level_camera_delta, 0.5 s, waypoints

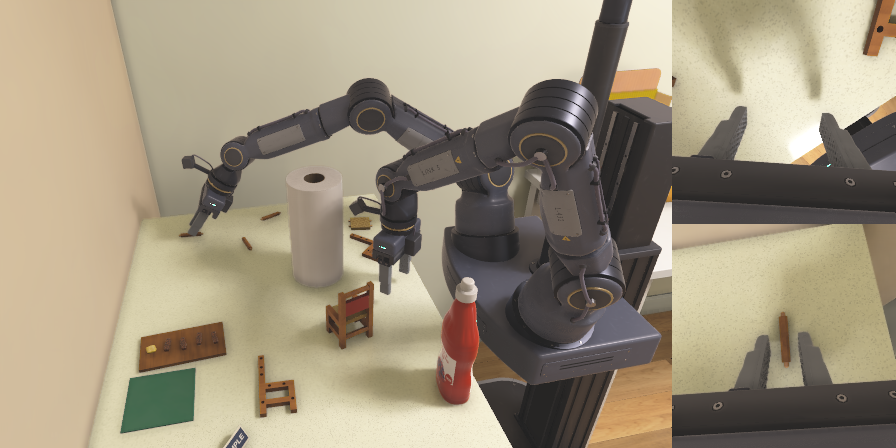R -354 659 1052, -57 82 -7, -13 0 99, 27. L 109 649 830, 0 100 0, 56 0 83, 69. Base. Camera 686, -1 53 85, 100 2 0

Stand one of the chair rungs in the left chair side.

R500512500 L500500500 B500500500
